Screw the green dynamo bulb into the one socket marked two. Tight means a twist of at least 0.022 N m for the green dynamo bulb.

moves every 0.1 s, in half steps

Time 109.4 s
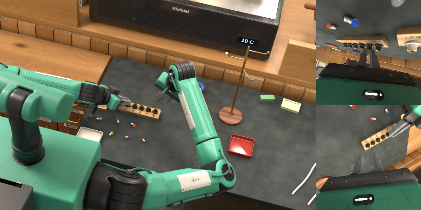C546 R531852595478593530415467541026e571839498 L498874612566560545438508578010e373815575

hold
L497502499498500501513
hold
hold
hold
R496498500 L493498498
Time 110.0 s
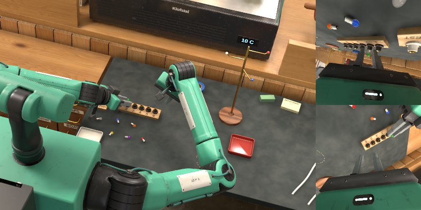C546 R531852595478593530415467541026e571839498 L498874612566561545439509578022e373815575

R478506510496500495500 L480486493498498505500
R455516522490500491500 L460468485495498510500
R430518531487498488500 L426450481490500514500
R419518540484498487500 L402438478487500518500
R416522543482498486500e418486583 L387438479487500518500
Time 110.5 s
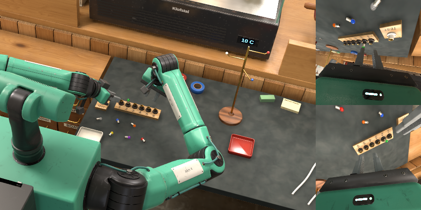C546 R518856602485597521412477543026e561837512 L483865609559570541437507578023e362801576

R416526543482498486500e410486579 L382442483487500518500
R423538538482500486500e409484571 L382444487487500516500e411438474
R434548534481500484500 L382444487487500516500
R457550521484498487500 L382444487489500517500
R481542507490498491500 L387446485489500517500
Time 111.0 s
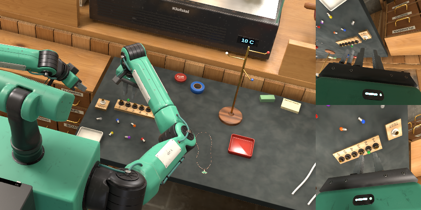C546 R500868613498600502410498544026e539833529 L451850606548582533436506577023e336784568

R497530499 L413456486490500514500
R501520497 L441468491493500509500
R504510499500500500500 L472484494496500506500
hold
hold
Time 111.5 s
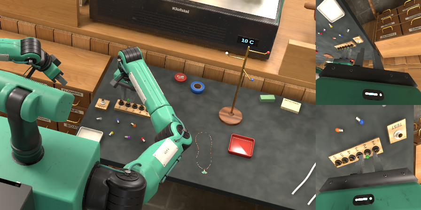C546 R499873613500600500410500544026e537834529 L437843604541586529436505577023e326780562

hold
L499496498
hold
R503498497
R505498496
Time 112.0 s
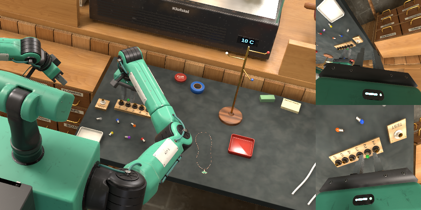C546 R500873613500600500410500544026e537834529 L437843604541587529436505577023e326780562

hold
hold
hold
R500502496500500500497
R500504494
hold
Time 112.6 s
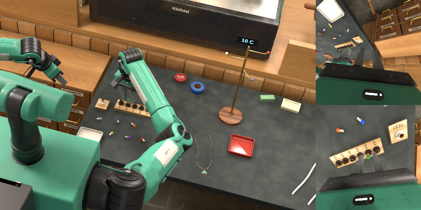C546 R500874612500600500410500544026e538834529 L437843604541587528436505577023e326780562

hold
L501498497
hold
R501498497500500500497
R501498497500508500500
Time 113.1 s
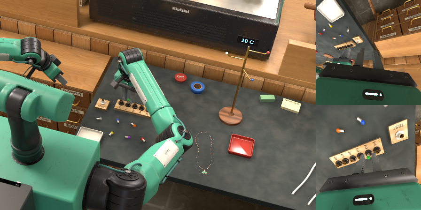C546 R500874612500600500410500544020e538834529 L437843604541587528436505577023e326780562

R501498497500550500497e487512501
R501498497500594500500
R501500497500614500497e487512499
R501498497502618499500
R501498497500618500497e496500501
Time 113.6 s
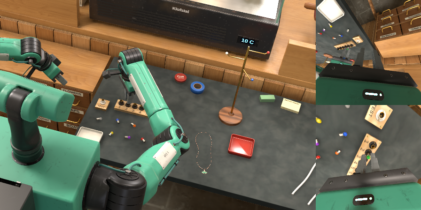C546 R500874612500600500471500596014e535838528 L437843604541587528436505577023e326780562

R499498496500618500500
R501498497500618500497e499496503
R499500498500616500500
R501500497502618499500e499496503
R501500497502618499500
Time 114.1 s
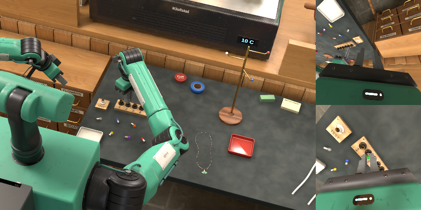C546 R500874612500600500565500576010e536837528 L437843604541587529436505577023e326780562

R501500497500618500500e496498501
R502500499500616500500
R502500499500618500500e501496502
R502500499502620499500
R502500499502618499500e499496503
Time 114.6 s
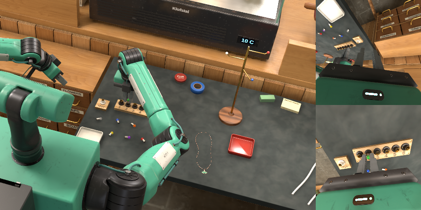C546 R500874612500600500593500463010e535838528 L437843604541587529436505577023e326780562

R502500499500616500500
R502500499500616500500e497496503
R502500499500618500500
R504500499500618500500e498500501
R504500499500618500500
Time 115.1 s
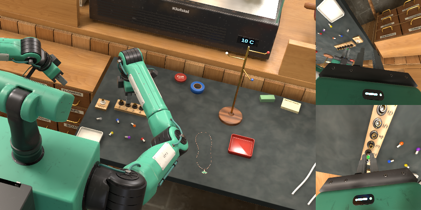C546 R500874612500600500508500400010e535838528 L437843604541587528436505577023e326780562

R503498497500618500500
R503498497500610500500
R503498497500570500500
hold
hold
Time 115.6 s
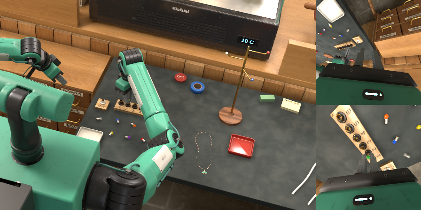C546 R500874612500600500437500422010e532841528 L437843604541587528436505577023e326780562

hold
R503498497500500500509
hold
hold
hold
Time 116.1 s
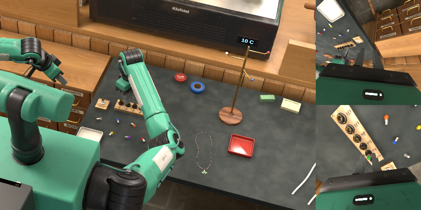C546 R500874612500600500437500422019e532841527 L437843604541587528436505577023e326780562

R499498498500472500500
R499498498500424500500
R501498497502394499500
R501498497502384499500
R502498495500384500500
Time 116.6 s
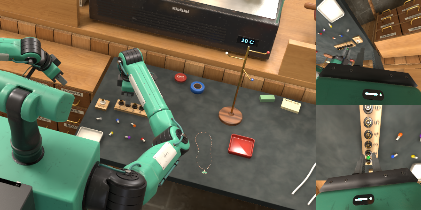C546 R500874612500600500502500400019e536837528 L437843604541587529436505577023e326780562

R501498497500384500500
R501498497500384500500e508480505
R501496497500382500500
R500498496500384500500
R501498497501386502500
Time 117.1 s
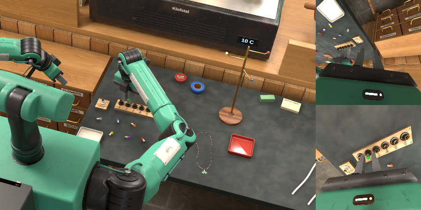C546 R500874612501600500591499458019e541831529 L437843604541587528436505577023e326780562

R501496497501384502500
R501498497500384500500e504484505
R499498498500382500500
R499498498500382500500
R501498497500384500500
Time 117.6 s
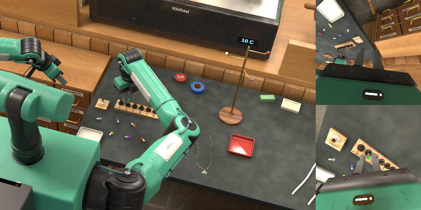C546 R500874612500600500578500562019e543825530 L437843604541587528436505577023e326780562

R503498497500384500500
R501498497498382501500e498488505
R500496500499384503500
R499498498501384502500
R503498497500384500500
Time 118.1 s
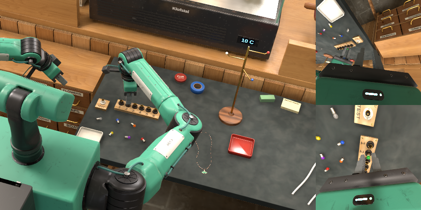C546 R500874612500600500478500598019e545821531 L437843604541587528436505577023e326780562

R501498497500384500500
R499498498500384500500
R499500498500410500500
R499498498500458500500
hold
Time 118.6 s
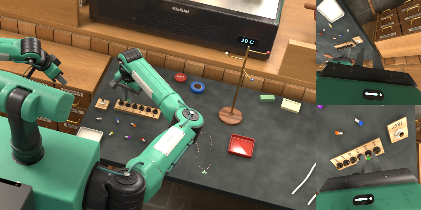C546 R500874612500600500413500549019e546817531 L437843604541587528436505577023e326780562

R501498497
hold
R501498497500500500497
hold
R501498497500500500497
hold
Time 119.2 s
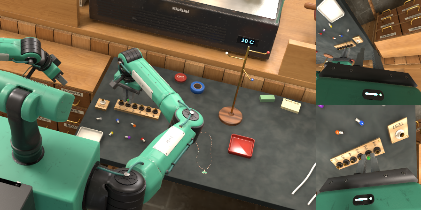C546 R500874612501600500412501548013e546817531 L437843604541587528436505577023e326780562

R501498497501500502497
hold
R501498497500500500497
hold
R501498497500528500500
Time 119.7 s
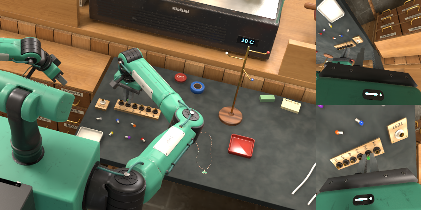C546 R500874612500600500412500548010e546817531 L437843604541587528436505577023e326780562

R501498497500574500500e491516499
R501498497500604500500
R501498497500616500500
R503498497500616500500
R503498497500618500500
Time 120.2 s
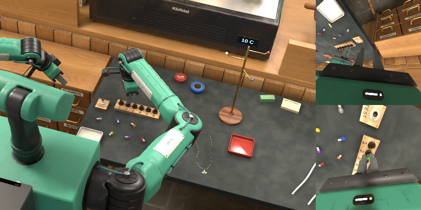C546 R500874612500600500485500599010e545821531 L437843604541587528436505577023e326780562

R503498497500618500500
R502498495499616498500e487520501
R502498495499616498500
R502498495500618500500
R502498495500616500500
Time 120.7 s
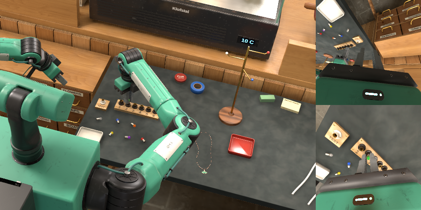C546 R500874612500600500575500566010e543826530 L437843604541587528436505577023e326780562

R500498496500616500500
R500498496500616500500
R500498496500618500500e482524498
R500498496500618500500
R500498496500616500500
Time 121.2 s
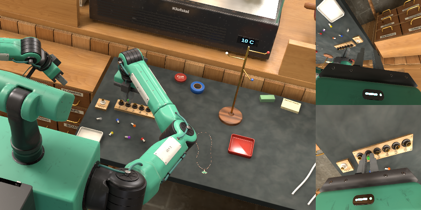C546 R500875612500600500592500462010e541831529 L437843604541587528436505577023e326780562

R500498496498616501500
R500498496498616501500
R499498498500616500500e474524499
R499498498500616500500
R499498498500616500500
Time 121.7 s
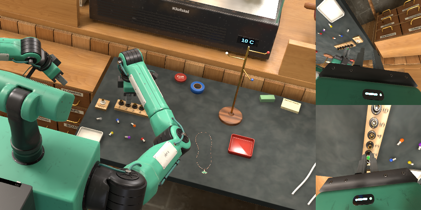C546 R500875612500600500496500400010e536837528 L437843604541587529436505577023e326780562

R499498498500618500500
R501498497500590500500
R501496497501544502500
hold
hold
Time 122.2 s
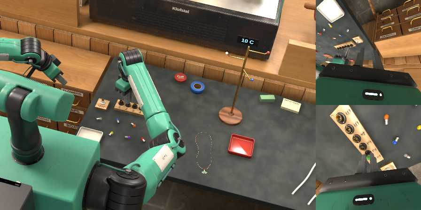C546 R500875612500600500437500422010e533841527 L437843604541587528436505577023e326780562

hold
R500496500
R500496500500500500509
hold
R501498497
hold
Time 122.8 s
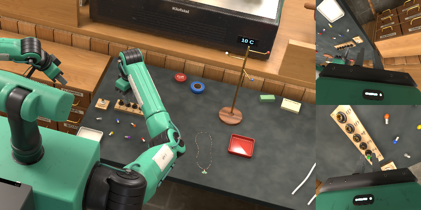C546 R500875612500600500437500422019e533840528 L437843604541587528436505577023e326780562

R501500497500472500500
R499498498500426500500
R501498497500394500500
R503496497500384500500e515480505
R501498497500384500500
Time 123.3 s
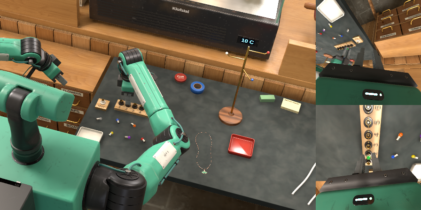C546 R500875612500600500502500400019e536836528 L437843604541587528436505577023e326780562

R499498496500382500500
R501498497501384502500
R503496497501386502500
R503496497500384500500
R501498497500384500500e505484502
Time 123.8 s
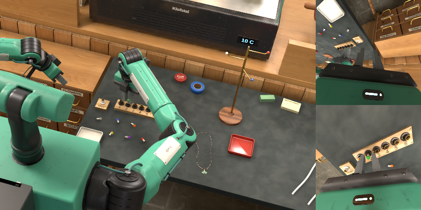C546 R500874612500600500591500458019e541830530 L437843604541587529436505577023e326780562

R501498497501384502500
R501498497501382502500
R502496499500382500500
R501498497500384500500
R501498497501384502500
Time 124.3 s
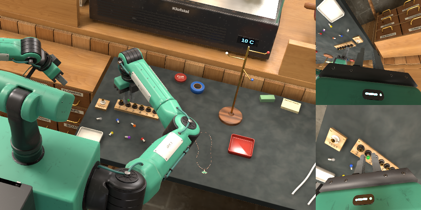C546 R500874612500600500578500563019e543825530 L437843604541587528436505577023e326780562

R501498497501384502500e501490504
R502498499500384500500
R501498497500384500500
R502496499500384500500
R501498497500384500500
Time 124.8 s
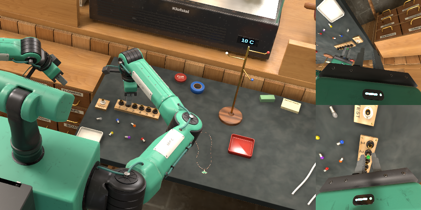C546 R500874612500600500489500599019e545820531 L437843604541587528436505577023e326780562

R499498498500384500500
R499498498500384500500
R502498499500412500500e493498505
R501496497498458501500
hold
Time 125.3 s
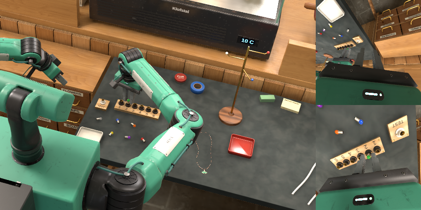C546 R500874613500600500412501548019e545818531 L437843604541587528436505577023e326780562

hold
hold
hold
R501498497503500501497
hold
R501498497500500500500
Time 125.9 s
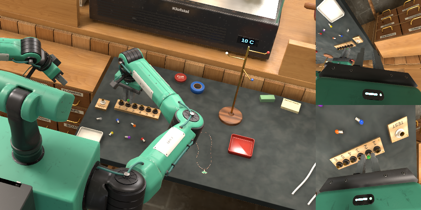C546 R500874613500600500412500548016e546818531 L437843604541587528436505577023e326780562

R499498498500500500497
R499498498500500500500
R501498497500500500497
hold
R501498497500500500497
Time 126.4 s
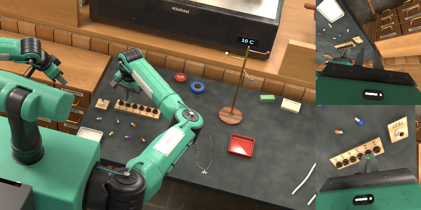C546 R500874613500600500412500548010e545818531 L437843604541587528436505577023e326780562

hold
hold
R501498497500508500500
R501498497500550500500
R501498497500594500500
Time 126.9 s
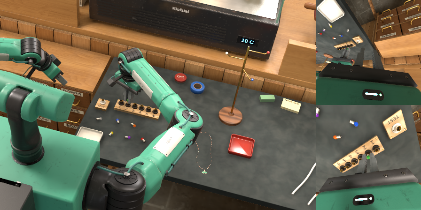C546 R500874613500600500428500569010e545819531 L437843604541587528436505577023e326780562

R501498497500612500500
R501498497500616500500
R501498497502618499500
R501498497502618499500
R502498499500616500500e489522498
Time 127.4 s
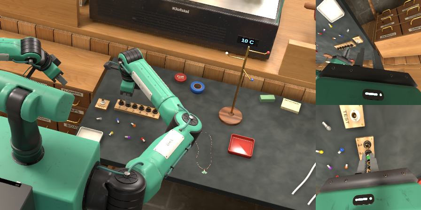C546 R500874612500600500530500596009e544822531 L437843604541587528436505577023e326780562

R502498499500616500500
R502498499502616499500
R502498499502618499500
R502498499502616499500
R502498499502618499500
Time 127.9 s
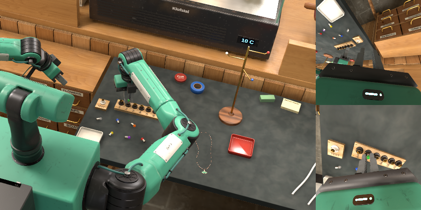C546 R500875612500600500599500516010e542827530 L437843604541587529436505577023e326780562

R503498501502616499500
R503498501500616500500e482522498
R503498501500616500500
R503498501502616499500
R503498501502616499500
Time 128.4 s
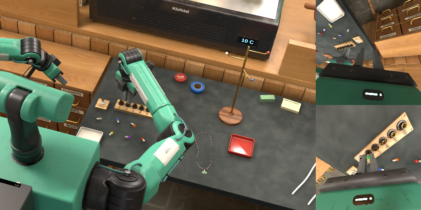C546 R500875612500600499567499426010e539832529 L437843604541587528436505577023e326780562

R503498501502616499500
R504498500502616499500e478524498
R504498500502616499500
R504498500500618500500
R504498500500610500500
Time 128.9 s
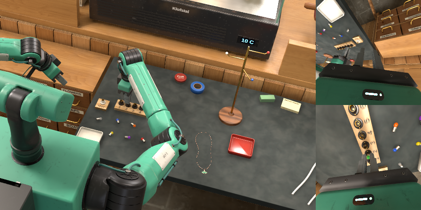C546 R500875612500600500464500407010e534839528 L437843604541587528436505577023e326780562

R504498500502568499500
R504498500502524499500
hold
hold
R504498500502498499509
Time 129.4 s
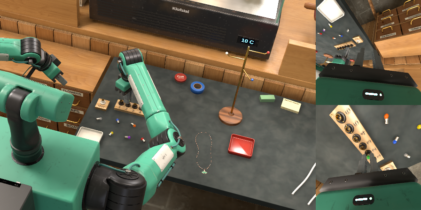C546 R500875612500600500437500422010e533840528 L437843604541587528436505577023e326780562

hold
hold
hold
R500496496500492500500
R500498496500450500500 L501498497
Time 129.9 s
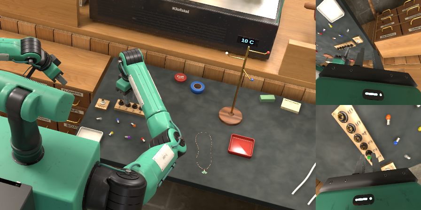C546 R500875613500600500443500418018e533840528 L437843604541587529436505577023e326780562

R499498498500406500500
R501498497500388500500e511480506
R501498497500386500500
R501496497500382500500
R501496497500382500500
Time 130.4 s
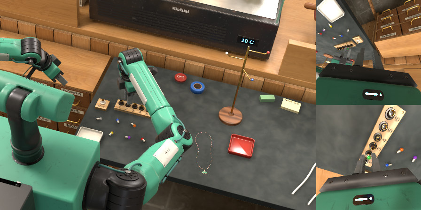C546 R500875613500600500545500411018e538834529 L437843604541587528436505577023e326780562

R500498496500384500500
R500498496501384502500
R501498497501384502500e508484503
R503498497500384500500
R501498497500384500500
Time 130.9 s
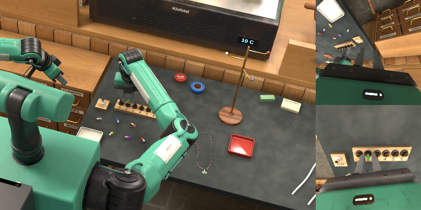C546 R500875612501600500600499501018e542829530 L437843604541587528436505577023e326780562

R502496499501384502500
R501498497501384502500
R501498497500384500500
R501498497500384500500e498490505
R501498497500386500500
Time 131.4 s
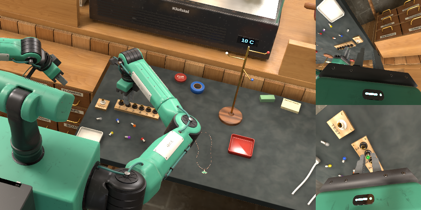C546 R500875612500600500544500590018e544824530 L437843604541587529436505577023e326780562

R501498497500384500500
R501498497501384502500
R501498497501384502500
R499498498500384500500
R499498498500384500500
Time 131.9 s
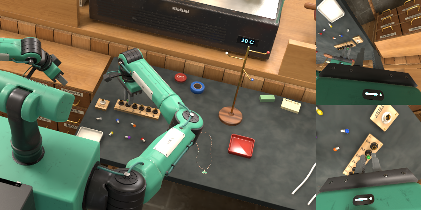C546 R500875613500600500439500579018e545819531 L437843604541587528436505577023e326780562

R499498498500382500500
R501498497500384500500e494494507
R501498497500392500500
R499498498500432500500
R499496498500476500500
